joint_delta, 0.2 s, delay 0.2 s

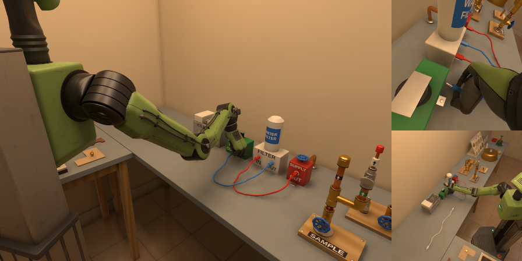R joints 39 26 64 -105 116, 576 -443 39, 34 15 -93, -58 -74 -33, 3, tips 18 34 106, 18 58 108, 7 46 62, -10 43 55. Torso joints 662. Base. Camera -377 -497 567, 89 24 -40, 26 -97 0

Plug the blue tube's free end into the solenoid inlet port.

R486503517524458497t501506497i501492496m500500500r500500500 B500500500
